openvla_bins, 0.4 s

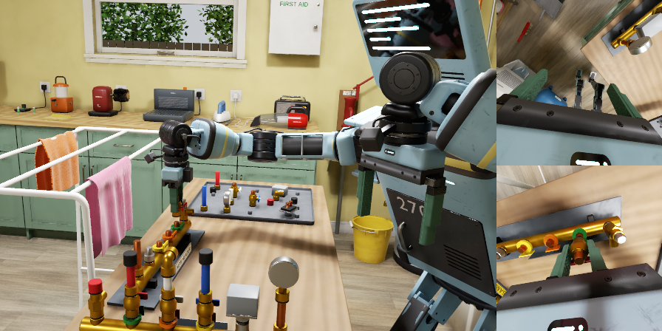R -204 115 1251, -3 97 25, 15 -25 96, 30. L 215 82 651, -3 97 25, -50 -23 84, 110. Base. Camera 556, 4 -97 -25

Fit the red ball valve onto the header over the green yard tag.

127 133 128 128 128 128 42 128 128 128 128 128 128 255 128 128 128
